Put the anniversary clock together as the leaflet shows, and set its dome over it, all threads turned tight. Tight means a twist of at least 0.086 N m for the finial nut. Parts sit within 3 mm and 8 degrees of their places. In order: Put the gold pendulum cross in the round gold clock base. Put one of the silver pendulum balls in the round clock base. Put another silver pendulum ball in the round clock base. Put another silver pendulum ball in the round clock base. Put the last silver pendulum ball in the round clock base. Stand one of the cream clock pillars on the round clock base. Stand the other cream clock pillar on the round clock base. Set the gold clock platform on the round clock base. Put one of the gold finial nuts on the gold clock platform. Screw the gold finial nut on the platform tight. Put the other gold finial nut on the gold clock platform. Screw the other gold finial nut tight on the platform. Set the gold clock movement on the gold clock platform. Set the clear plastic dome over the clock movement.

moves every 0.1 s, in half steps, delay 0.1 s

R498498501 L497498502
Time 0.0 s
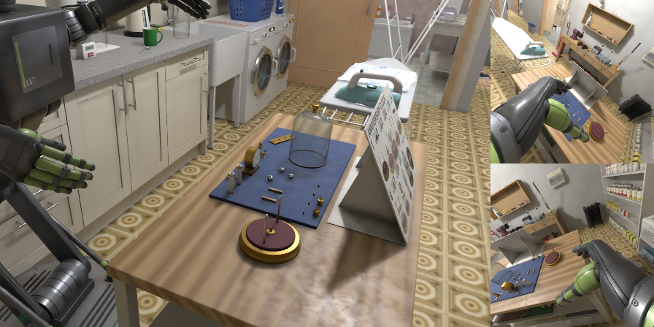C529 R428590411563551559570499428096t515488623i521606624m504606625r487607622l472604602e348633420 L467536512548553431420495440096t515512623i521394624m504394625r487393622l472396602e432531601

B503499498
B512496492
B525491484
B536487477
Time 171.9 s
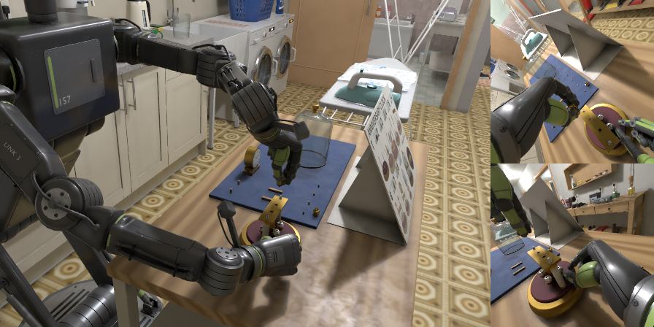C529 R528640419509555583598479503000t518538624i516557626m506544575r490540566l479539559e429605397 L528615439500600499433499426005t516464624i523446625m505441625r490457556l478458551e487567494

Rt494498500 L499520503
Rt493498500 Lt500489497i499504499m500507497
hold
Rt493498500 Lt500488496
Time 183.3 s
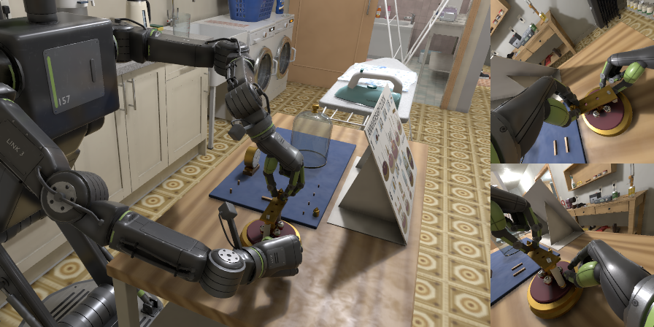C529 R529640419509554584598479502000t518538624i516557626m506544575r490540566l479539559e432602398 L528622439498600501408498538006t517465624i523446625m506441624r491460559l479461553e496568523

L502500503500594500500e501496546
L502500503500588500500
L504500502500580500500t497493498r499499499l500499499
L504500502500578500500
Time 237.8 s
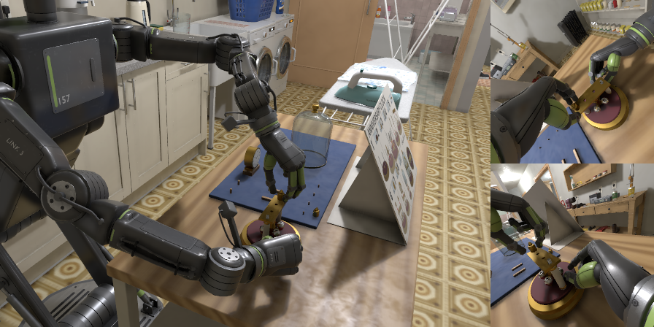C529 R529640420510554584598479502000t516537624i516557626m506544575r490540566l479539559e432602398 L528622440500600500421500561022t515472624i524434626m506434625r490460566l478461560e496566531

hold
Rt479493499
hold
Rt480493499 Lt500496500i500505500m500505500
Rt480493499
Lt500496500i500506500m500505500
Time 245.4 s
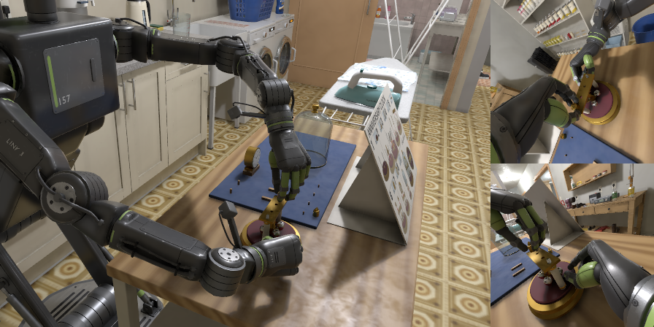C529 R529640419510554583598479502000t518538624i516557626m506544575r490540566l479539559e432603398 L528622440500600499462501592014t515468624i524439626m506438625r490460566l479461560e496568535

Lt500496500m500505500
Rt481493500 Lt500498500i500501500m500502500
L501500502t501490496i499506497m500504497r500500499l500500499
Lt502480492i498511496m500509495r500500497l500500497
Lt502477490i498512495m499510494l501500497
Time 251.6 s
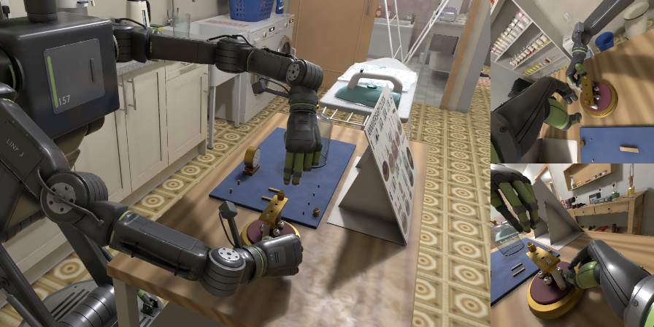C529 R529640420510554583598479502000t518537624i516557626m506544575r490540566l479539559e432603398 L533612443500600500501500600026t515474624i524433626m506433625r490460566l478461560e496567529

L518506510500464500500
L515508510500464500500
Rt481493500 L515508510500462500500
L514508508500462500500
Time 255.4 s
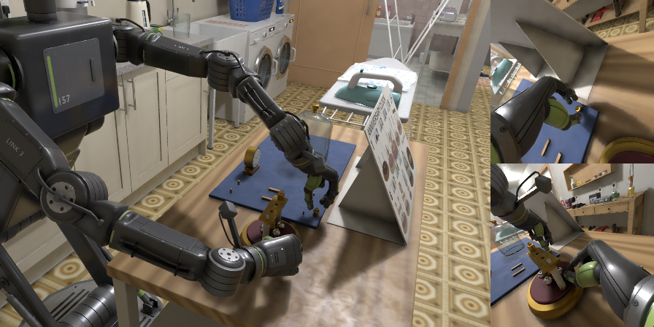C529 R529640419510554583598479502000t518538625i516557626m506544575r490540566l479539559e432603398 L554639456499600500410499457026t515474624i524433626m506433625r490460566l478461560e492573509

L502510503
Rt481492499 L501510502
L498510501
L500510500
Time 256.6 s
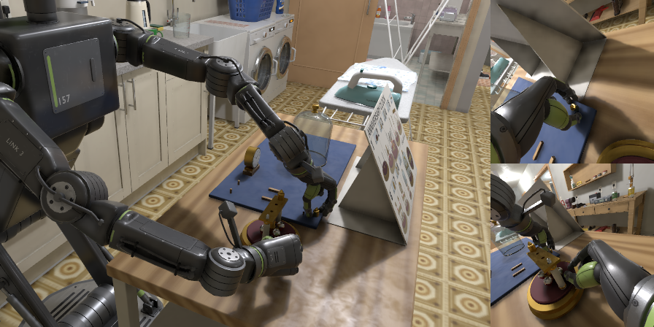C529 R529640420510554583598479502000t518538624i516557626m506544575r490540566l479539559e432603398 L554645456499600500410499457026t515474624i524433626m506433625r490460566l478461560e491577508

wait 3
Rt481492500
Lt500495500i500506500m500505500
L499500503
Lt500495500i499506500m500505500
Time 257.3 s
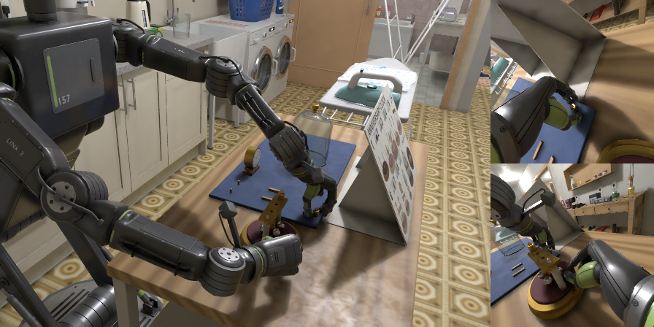C529 R529640420510554583598479502000t518538624i516557626m506544575r490540566l479539559e432603398 L554645456499600500410499457025t515474624i524434626m506433625r490460566l478461560e491577508

L500500504t500494500i499506500m500505500
Lt500495500i499501500m500505500
Lt500496500m500505500
Lm500503500
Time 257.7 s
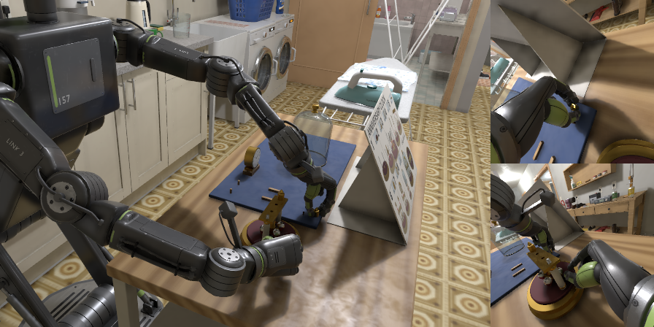C529 R529640419510554584598479502000t518537624i516557626m506544575r490540566l479539559e432603398 L554645456499600500410499457013t515467625i524439626m506440625r490460566l478461560e492576509

Lt500494498i499507498m500503498r500500499
Lt500488496i499510498m500505497r500500497l501499498
Lt500491497i499507498m500504498
Li500503499r500500497l501499497
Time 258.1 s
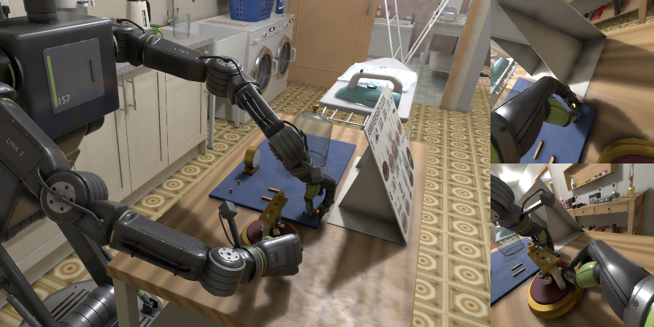C529 R529640419510554583598479502000t518538624i516557626m506544575r490540566l479539559e432603398 L554645457499600500410499457009t516466624i523442625m506442625r490460565l479461559e492576509

Lt500491497i499504499r500500497
Lt500489497m499505498l501500498
L500496500i499505498r500500497l500500498
L499478498l500500498
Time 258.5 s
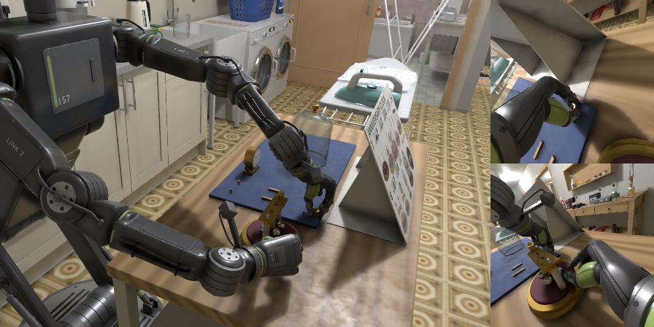C529 R529640419510554583598479502000t518538624i516557626m506544575r490540566l479539559e432603398 L554645457499600500410499457008t515465624i523443625m506441625r490460562l479460556e492576509

L496454493500504500500t501490497r500500497l500500498
L483434475500508500500
L466428455500512500500t501491497r500499498l500499498
L454430439500516500500
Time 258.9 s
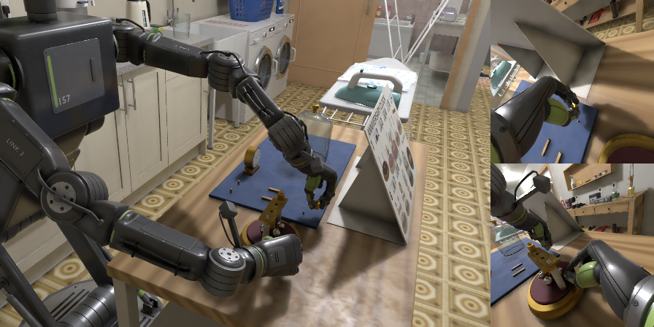C529 R529640419510554583598479502000t518538624i516557626m506544575r490540566l479539559e432603398 L552637454499600500409499459007t515464624i524443625m506441625r490460559l479460554e493572510

L448436431500518500500e494462471
L443442427500518500500r500499499l500499498
L437446426500518500500
L432452429500518500500
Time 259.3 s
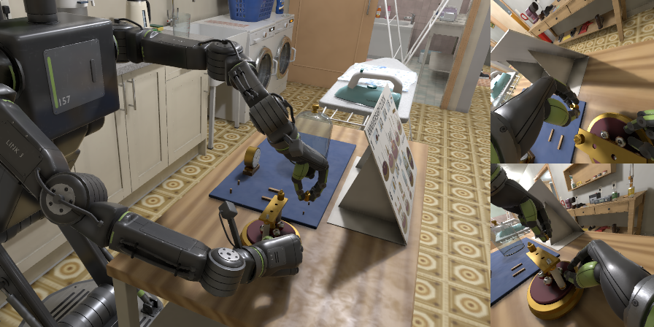C529 R529640419510554584598479502000t518538624i516557626m506544575r490540566l479539559e431603398 L541623440499600500404499472007t515464624i524443625m506442625r490459557l478459552e491564505

L428462433500516500500r499499499
L426476442498512501500e483482464
L432496452498510501500
L455518471
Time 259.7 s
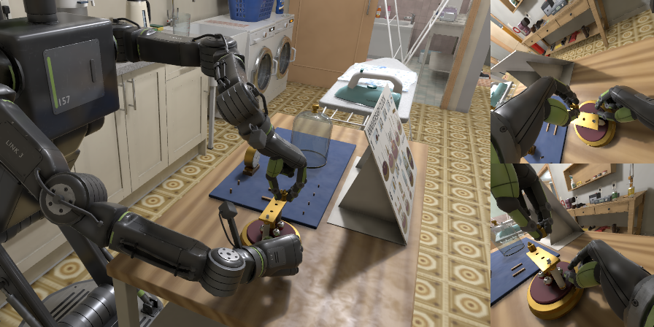C529 R529640419510554584598479502000t518538624i516557626m506544575r490540566l479539559e431603398 L526614425499600500401499483007t515464624i524443625m506442625r490458556l478458551e488560497

Rt482491499 L481532488
L497522499
L501508502
L501500502500500500500
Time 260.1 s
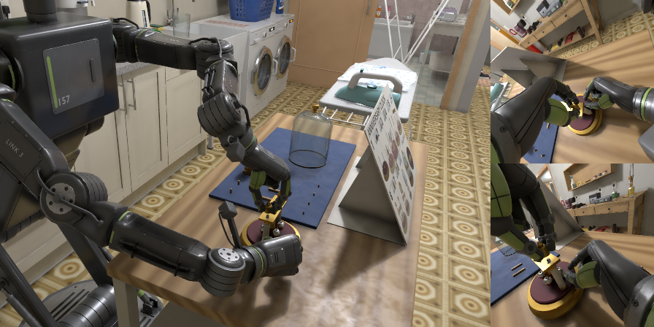C529 R529640420510554584598479502000t518538624i516557626m506544575r490540566l479539559e432603398 L519619420499600499401499485007t515464624i524443625m506442625r490458556l478458551e486562494

hold
hold
L501502502
Rt481492500 L501506502
L501508502
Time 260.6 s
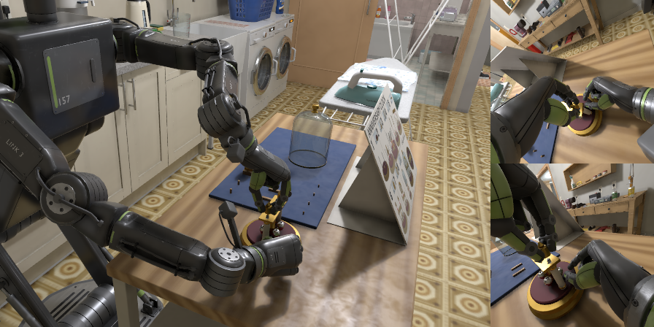C529 R529640420510554583598479502000t518537624i516557626m506544575r490540566l479539559e432603398 L519619420499600500401499485007t515464624i524443625m506442625r490458556l478458551e486563493

L501508502e499514498
L501508502e499518498
Rt481492500 L501508502e499518498
L501508502
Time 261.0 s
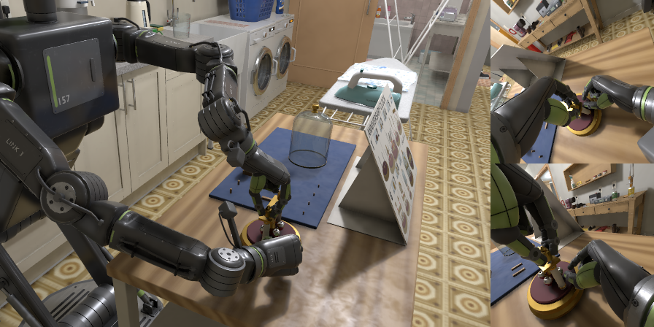C529 R529640420510554584598479502000t518538624i516557626m506544575r490540566l479539559e432602399 L520621420499600500401499485007t515464624i524443625m506442625r490458556l478458551e486565493

L498508501
hold
hold
L501504502500524500500t500489496i499506498m500506497r500499500
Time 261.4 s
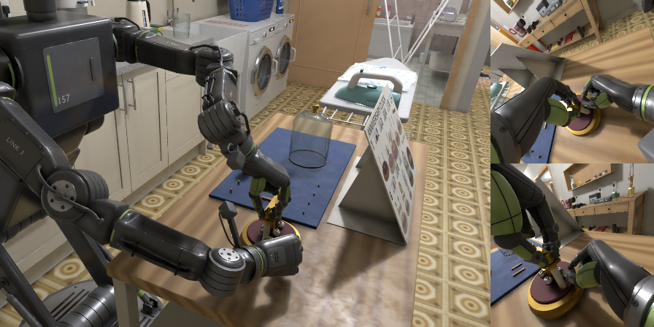C529 R529640420510554583598479502000t518538624i516557626m506544575r490540566l479539559e432602399 L520622420499600499401499485007t515464624i524443625m506442625r490458556l478458551e486567493

L499504503501550502500i499507498
Rt481491500 L499502503501566502500i499506498
L499502503500574500500t500490497m501505498e527498561
L499502503500572500500t500491497
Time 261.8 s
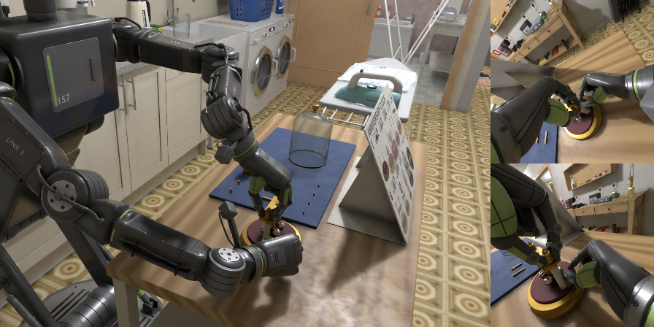C529 R529640420510554583598479502000t518539624i516557626m506544575r490540566l479539559e432602399 L520623420499600500401499516006t515464624i524443625m505442625r490457556l478458551e490567501

L499502503500562500500m500504498
Rt481490500 L498502501500538500500
hold
hold
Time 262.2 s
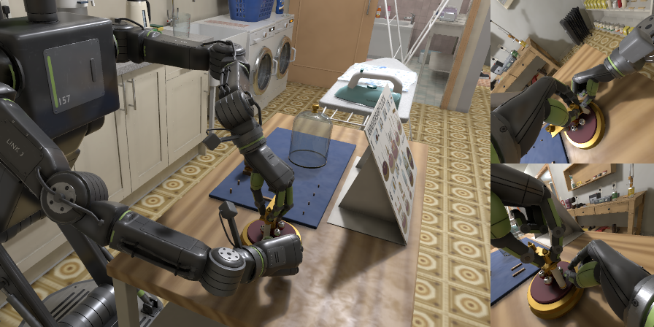C529 R529640420510554583598479502000t518539624i516557626m506544575r490540566l479539559e432603398 L520623421500600500417500556007t515464624i524444625m506442624r490457556l478458551e493567511

Rt481489500 L498502501501524502500t501492498
L498502501501548502500
L499502503501566502500e506504526
L499502503501574502500
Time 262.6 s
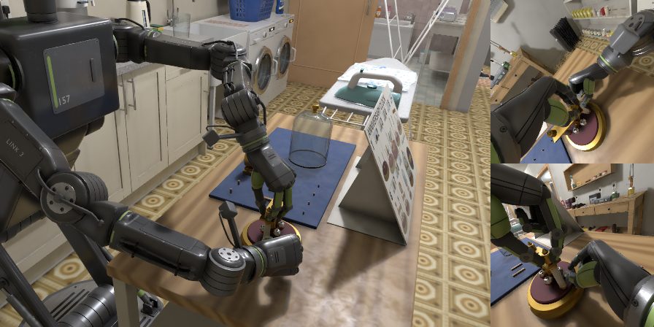C529 R529640420510554583598479502000t518539624i516557626m506544575r490540566l479539559e432603398 L520623421499600501428499570007t514465624i524444625m506442624r490457556l478458551e494568514

L499502503500572500500
Rt482488500 L499502503500560500500
L500502500500536500500t502492498m500504499
hold
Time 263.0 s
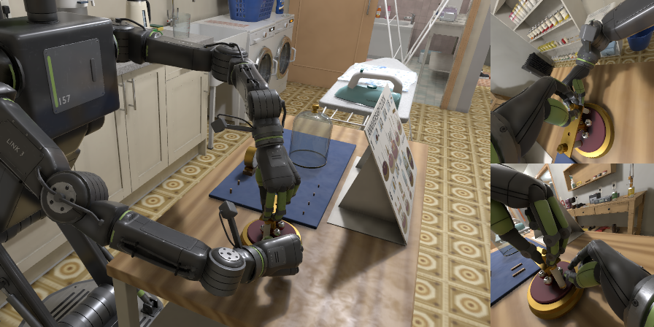C529 R529640420510554583598479502000t518538624i516557626m506544575r490540566l479539559e432603398 L520623421500600501471499596007t514465624i524444625m506442624r490457556l478458551e495570517

Lt502491497m501503499
L498502501
L498502501500504500500
L498502501500524500500
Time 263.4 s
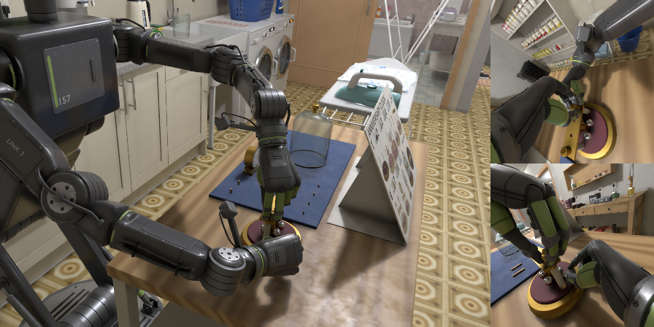C529 R529640420510554583598479502000t518538624i516557626m506544575r490540566l479539559e432603398 L520623421500600501477499597007t515465624i524444624m506442624r490457556l478458551e494571516

L498502501503546501500
Rt482488501 L501502502503564501500
L501502502501574502500
L501502502500570500500
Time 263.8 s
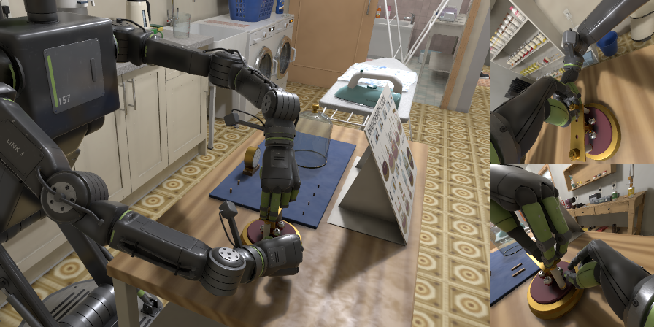C529 R529640420510554583598479502000t518538624i516557626m506544575r490540566l479539559e432603398 L520623421500600501508499600007t515465624i524444625m507442624r490457556l478458551e493574512

L498502501502560499500
L498502501502538499500
hold
Lm500502500
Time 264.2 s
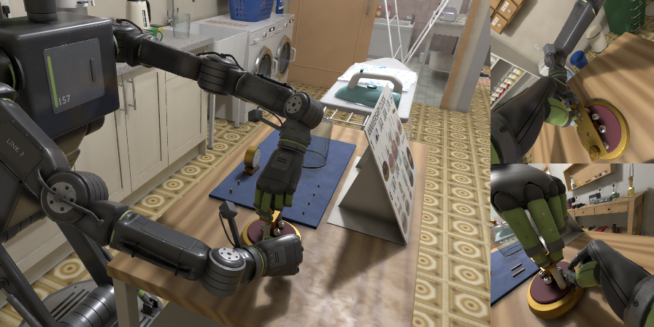C529 R529640420510554583598479502000t518538625i516557626m506544575r490540566l479539559e432603398 L520623421501600500548499588007t516465624i524444625m507443624r490457556l478458551e488573498

hold
Rt482487500 L499498503500500500500
hold
hold
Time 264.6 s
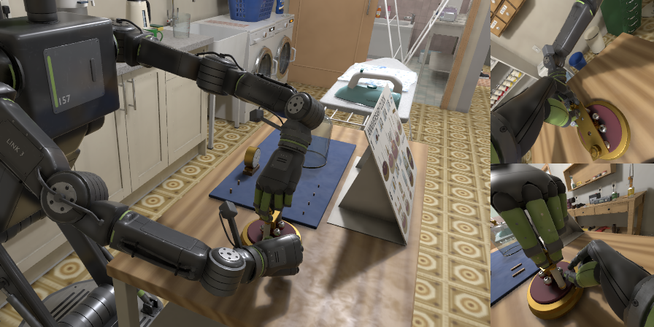C529 R529640420510554583598479502000t518538625i516557626m506544575r490540566l479539559e432603398 L520623421501600500549500587007t516465624i524444625m507442625r490457556l478458551e488573497

L498500501
Rt482487500 Lt500491497
Lt500496499i499502499m500501499
L498502501503496501500t500501500i500499500m500499500
L501502502503478501500t500503500i500497500m500497500
L499502503500456500500t500504500i500496500m500495500
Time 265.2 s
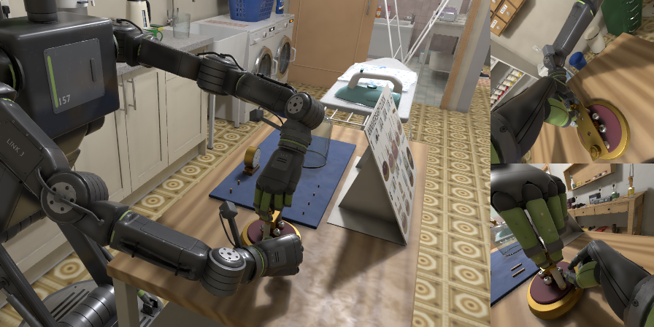C529 R529640420510554583598479502000t518538624i516557626m506544575r490540566l479539559e432603398 L520623421500600501548499588008t515466624i524443625m507442625r490457556l478458551e488573497

L499500503499438498500m500496500
L499500503498430501500t501503500
L498500501498426501500e515486554
L498498501498424501500
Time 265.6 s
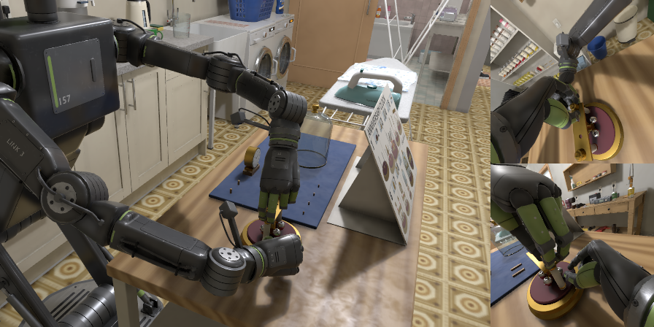C529 R529640420510554583598479502000t518537624i516557626m506544575r490540566l479539559e432603398 L520623421500600502508498600016t515469624i524440625m507437625r490457556l478458551e493575511

L500500500497422499500t501501500e505498520
L500498500497422499500m500504499
L500498500498416501500t500499500
L500498500500410500500m500506498
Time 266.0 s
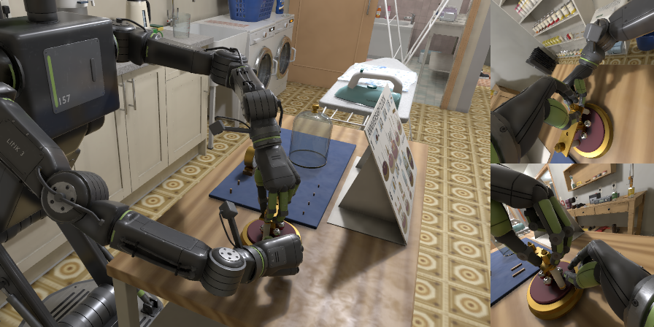C529 R529640420510554584598479502000t518537624i516557626m506544575r490540566l479539559e432603398 L520623421499600501453499588019t516470624i524439625m507434626r490457556l478458551e494573517

L497496499500404500500m500505498
L497496499500398500500m499505498
L499496498500398500500i500498500m499503499r500500501l500500501
Rt482489500 L499496498500408500500m499498501r500501502l500501503
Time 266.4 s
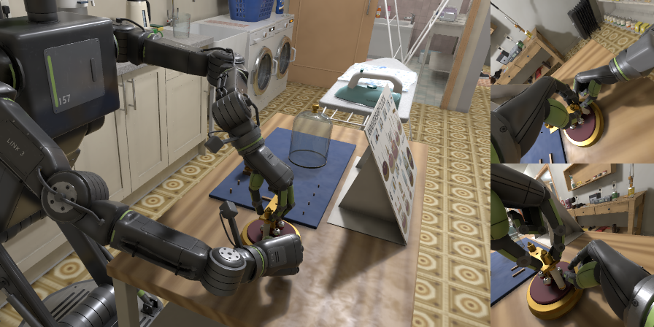C529 R529640420510554583598479502000t518537624i516557626m506544575r490540566l479539559e432603398 L520623421499600500407499536015t516469624i524439625m507439624r490457556l478458551e492572507

L498498501500430500500t499501500i500497500m500496501r500502506l501503504
L497498502500464500500t499501501i500498501r500501504l501502505
Ll501501503
Rt481489501 Lr500500502l500500502
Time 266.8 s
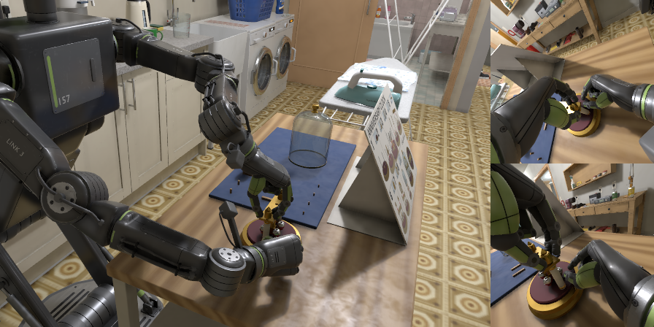C529 R529640420510554584598479502000t518537624i516557626m506544575r490540566l479539559e432603399 L520622420499600499401499486018t515470624i524437625m506437625r490459561l479461555e486572494

Lr500500502l500500502
hold
Lt500494500i500505500m500504501r500501504l501500503
L501500502r500501503
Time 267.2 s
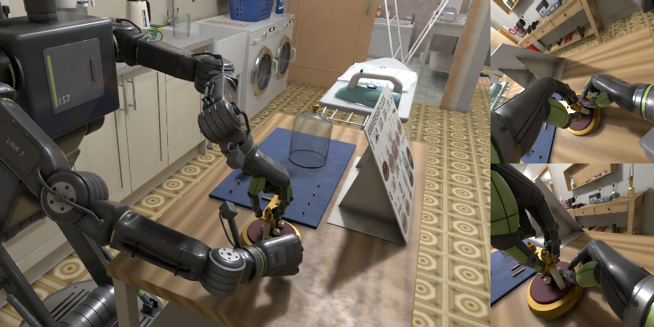C529 R529640420510554583598479502000t518538625i516557626m506544575r490540566l479539559e432603398 L520622421499600499401499486020t515471625i524436626m507436625r490459563l478461557e486572494

L501500502500498500500t500494500i500506500m500505500
Rt481488499 Lt500494500i500506500m500506500
L500498500500500500500t500499500i500506500m500502500
L498498501500502500500m500501499
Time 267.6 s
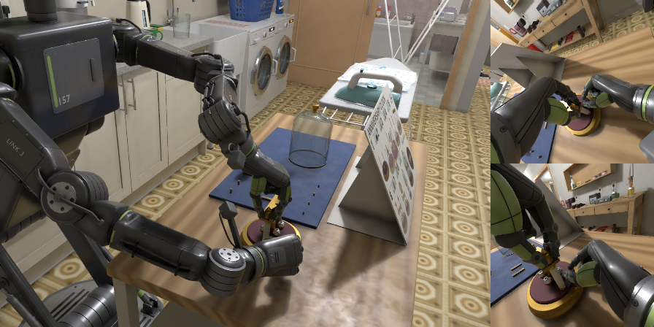C529 R529640420510554583598479502000t519538625i516557626m506544575r490540566l479539559e432603398 L520622421499600500401499485010t515466625i524442626m507440626r490460566l479461560e486572494

L498500501t500493498i499502499m499504498
Lt501488496i499503498m499506497r500500497l500500498
hold
Rt481489500 Li499504499m500506498r500500497l501500497
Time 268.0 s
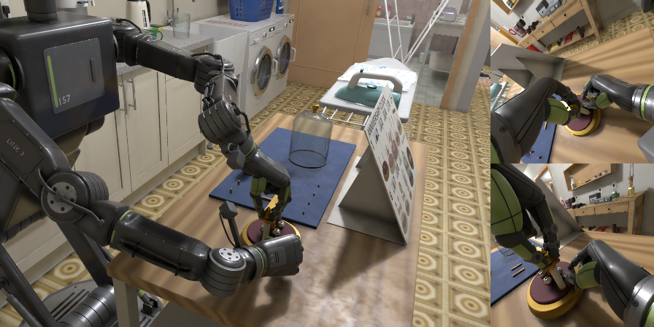C529 R529640420510554584598479502000t518537624i516557626m506544575r490540566l479539559e432603398 L520622420499600500401499486007t515465625i524444626m506440626r490460566l479461559e486572494

Lr500500497l501499497
L502498503m500507497r500500497
L500498504i499504498r500500497l500500498
L500498504r500500497l500500498
